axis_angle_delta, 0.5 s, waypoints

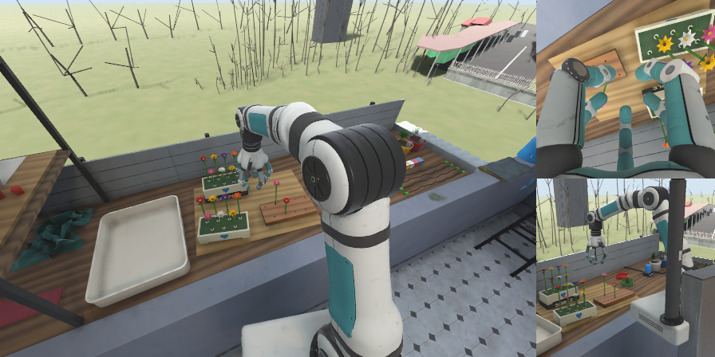R 592 132 344, 0 0 -100, 93 37 0, 50, tips 0 -33 147, 31 -10 146, 19 27 146, -20 27 146, -32 -11 147. Base. Camera 24 174 865, 73 -12 -67, -16 -99 0

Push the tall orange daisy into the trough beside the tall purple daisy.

position: -0.3 -0.4 0.1; rotation: -0.66 0.74 -0.08 0.3; gripper: 5.1; index: 0.0 0.0 0.0; middle: 0.0 0.0 0.0; ring: 0.0 0.0 0.0; little: 0.0 0.0 0.0
